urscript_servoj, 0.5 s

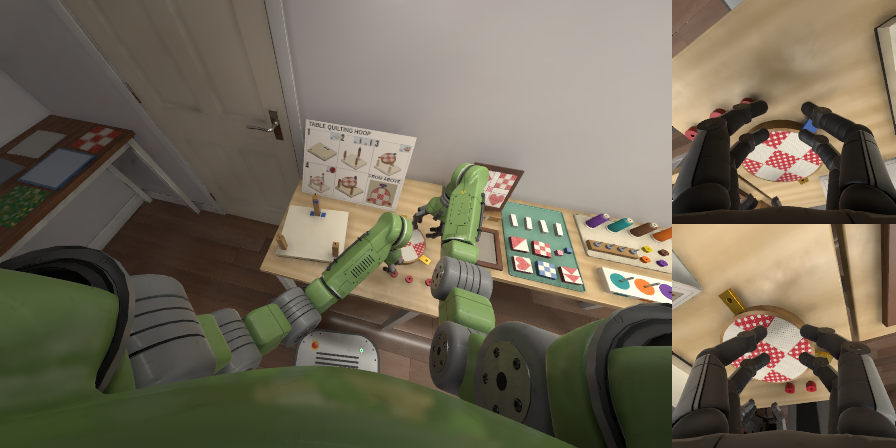R joints 14 11 43 45 140 132 -118, 543 -279 930, -7 17 -98, -54 -83 -10, 36, tips 19 -26 147, 18 26 147, -18 26 147, -18 -26 147. L joints -45 2 29 76 136 124 53, 406 -125 917, 10 -8 -99, 62 79 0, 37, tips 18 26 146, 18 -26 147, -18 -25 146, -18 26 146. Torso joints 819. Base. Camera 100 6 1650, 51 5 -86, 10 -99 0
servoj([0.2507, 0.1838, 0.7508, 0.7832, 2.4486, 2.3030, -2.0670]) # right
rq_move(182) # right
set_thumb([0.019, -0.026, 0.147]) # right
set_index([0.018, 0.026, 0.147]) # right
set_middle([-0.018, 0.026, 0.147]) # right
set_ring([-0.018, -0.026, 0.147]) # right
servoj([-0.7907, 0.0360, 0.5100, 1.3225, 2.3675, 2.1678, 0.9330]) # left
rq_move(181) # left
set_thumb([0.018, 0.026, 0.146]) # left
set_index([0.018, -0.026, 0.147]) # left
set_middle([-0.018, -0.025, 0.146]) # left
set_ring([-0.018, 0.026, 0.146]) # left
set_torso([0.819])
set_base([0.000, 0.000, 0.0000])

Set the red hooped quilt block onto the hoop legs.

servoj([0.1949, 0.5415, 0.4353, 0.5955, 2.5195, 2.0536, -1.8098]) # right
rq_move(183) # right
servoj([-0.7903, 0.0679, 0.4670, 1.2929, 2.4071, 2.1001, 0.9733]) # left
set_thumb([0.018, 0.027, 0.146]) # left
set_base([0.000, 0.000, -0.0003])
